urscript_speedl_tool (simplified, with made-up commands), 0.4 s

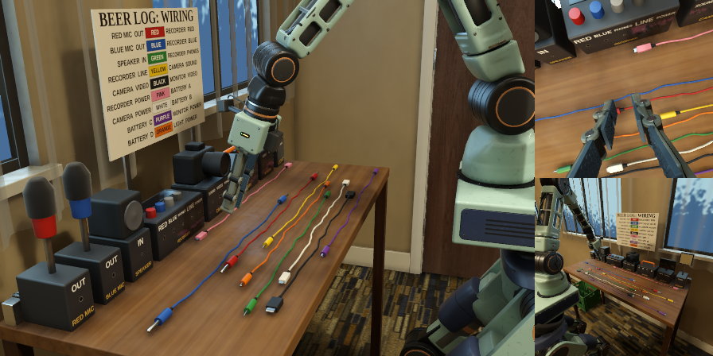R -78 355 989, -32 94 11, 36 1 93, 25. Base. Camera 480, -1 30 95, 100 3 0

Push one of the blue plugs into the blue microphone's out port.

speedl(in_tool([-0.028, 0.001, 0.078, 0.00, 0.00, 0.00]), a=5)
rq_move(209)
set_base([0.000, 0.000, 0.000])
